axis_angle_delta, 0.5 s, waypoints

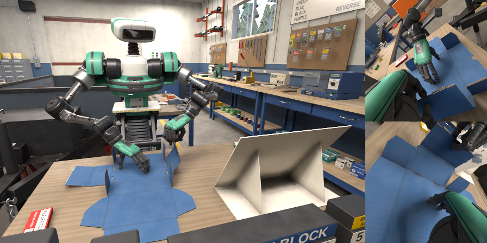R 464 -32 814, 1 1 -100, 32 95 1, 96, tips 15 -10 123, 21 106 124, 4 113 124, -12 107 121, -28 103 103. L 477 138 916, 0 -8 -100, -16 98 -8, 0, tips 17 -33 107, 20 -48 107, 6 -44 64, -10 -41 57, -22 -41 51. Base. Camera 1259 -1 1252, -93 22 -29, 23 97 0

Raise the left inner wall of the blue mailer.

right position: -0.2 -0.3 -1.2; rotation: -0.55 0.81 0.21 1.2; gripper: 8.9; thumb: 0.3 0.2 0.1; index: 0.0 0.0 0.0; middle: 0.1 -1.4 0.3; ring: 0.0 0.0 0.0; little: 0.0 0.2 0.0
left position: 0.2 -5.9 -0.4; rotation: 0.98 0.17 0.10 2.8; thumb: 0.1 -0.6 -0.4; index: 0.4 1.3 -1.1; middle: 0.0 -0.1 -0.1; ring: 0.0 -0.2 -0.1; little: 0.0 0.0 0.0
base: 0.0 0.0 0.0
